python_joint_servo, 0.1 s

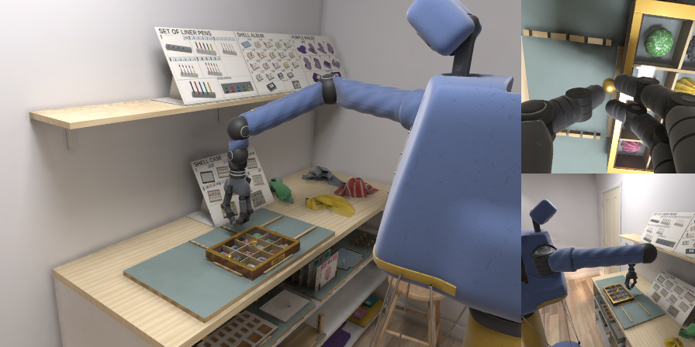R joints 95 30 -110 99 -71 1 -18, 775 -121 106, 1 1 -100, -100 5 -1, 4, tips 0 -14 176, 15 15 178, -15 8 176. Torso joints 780. Base. Camera -80 1105 772, 50 -81 -30, -85 -53 3
arm.servo_j([1.664, 0.516, -1.925, 1.720, -1.241, 0.024, -0.320])
arm.gripper.move(0.004)
arm.move_thumb(0.000, -0.014, 0.176)
arm.move_index(0.015, 0.015, 0.178)
arm.move_middle(-0.015, 0.008, 0.176)
torso.move(0.780)
base.move(0.000, 0.000, 0.000)

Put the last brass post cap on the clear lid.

arm.servo_j([1.625, 0.554, -1.876, 1.761, -1.280, -0.016, 0.083])
arm.gripper.move(0.000)
arm.move_thumb(0.000, -0.011, 0.175)
arm.move_index(0.015, 0.011, 0.176)
torso.move(0.787)
